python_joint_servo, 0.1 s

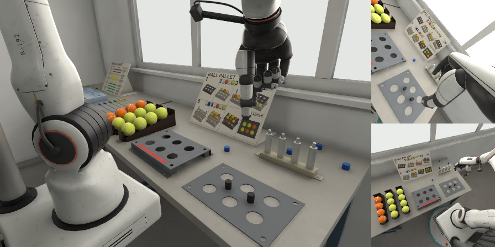R joints 52 -14 120 16 76 -104, 401 -228 279, -1 -1 -100, 96 29 -1, 59, tips 22 9 177, 21 116 178, 9 62 104, -14 57 93, -30 55 84. Torso joints 474. Base. Camera -85 -450 436, 69 63 -37, 66 -75 -4
arm.servo_j([0.906, -0.239, 2.088, 0.283, 1.321, -1.817])
arm.gripper.move(0.059)
arm.move_thumb(0.022, 0.009, 0.177)
arm.move_index(0.021, 0.116, 0.178)
arm.move_middle(0.009, 0.062, 0.104)
arm.move_ring(-0.014, 0.057, 0.093)
arm.move_little(-0.030, 0.055, 0.084)
torso.move(0.474)
base.move(0.000, 0.000, 0.000)

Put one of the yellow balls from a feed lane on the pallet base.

arm.servo_j([0.795, -0.262, 2.140, 0.319, 1.300, -1.831])
arm.move_thumb(0.022, 0.012, 0.177)
arm.move_index(0.022, 0.121, 0.178)
arm.move_middle(0.009, 0.062, 0.106)
arm.move_ring(-0.015, 0.057, 0.094)
